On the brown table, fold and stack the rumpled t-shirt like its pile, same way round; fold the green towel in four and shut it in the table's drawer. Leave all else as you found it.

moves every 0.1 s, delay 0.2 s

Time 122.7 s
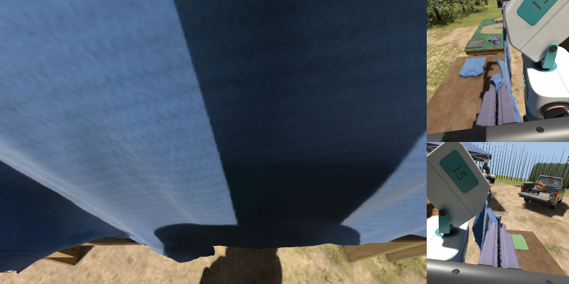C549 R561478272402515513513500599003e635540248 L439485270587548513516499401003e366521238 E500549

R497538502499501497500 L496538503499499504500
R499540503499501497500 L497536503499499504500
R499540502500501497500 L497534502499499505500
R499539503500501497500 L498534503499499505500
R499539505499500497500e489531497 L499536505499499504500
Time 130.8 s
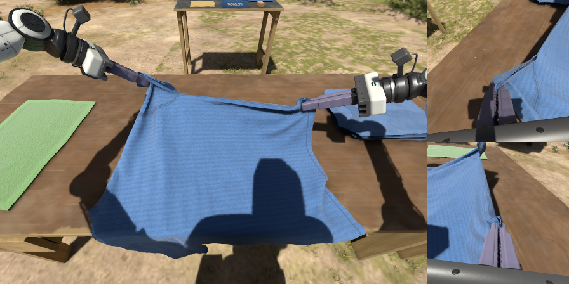C549 R568588362421551535541501591003e608579269 L448580384560566546561500421003e388534280 E500549

R500511516500505499500 L498511524504491496500
R499511517500504498500 L499510525504491496500
R499512517500504499500 L499510525504491496500e510507509
R501511518499505499500 L499509525504491497500
R501510519500506499500 L498508525504490497500
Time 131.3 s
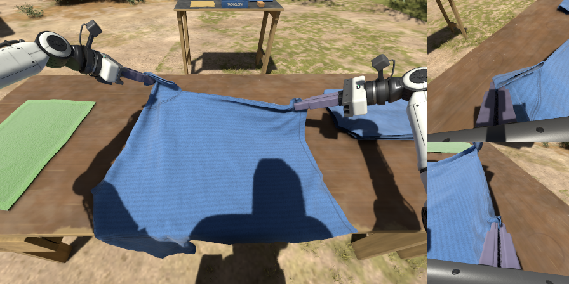C549 R568593370425553540547500588003e604579273 L448585396556558559572500431003e393539284 E500549

R501510519500506499500 L499509525505490497500
R500510520500505500500 L500509525505490497500
R500509521500505500500 L501508525505490497500
R501509521500506500500 L502507525505491497500
R501509521500506500500 L502508525505491497500
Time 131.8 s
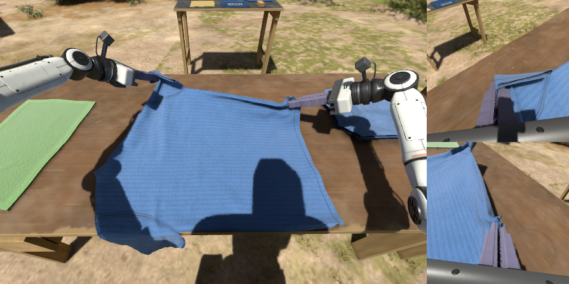C549 R568599381429553546555500584003e600577278 L448590410548550572583500444003e400545289 E500549

R501508521500506500500 L502507525504491498500
R501507518500505499500 L502505520504492498500
R501505513500504499500 L501504514503494498500
R500502506 L500502507
hold
